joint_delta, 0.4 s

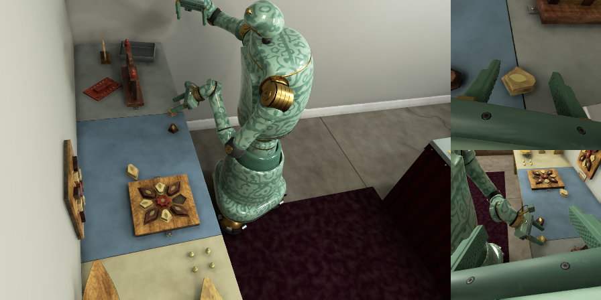R joints 67 62 -11 115 -76 100 -74, 395 -229 388, 0 92 -40, 97 10 23, 110. L joints 32 4 -59 120 16 -111 -97, 471 -37 52, 79 -14 -60, -18 -98 0, 67. Torso joints 244. Base. Camera 571 1239 1161, -20 -65 -73, -98 14 14

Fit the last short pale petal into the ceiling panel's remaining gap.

R501500499500500500500500 L503508497492497515502500 B500500500
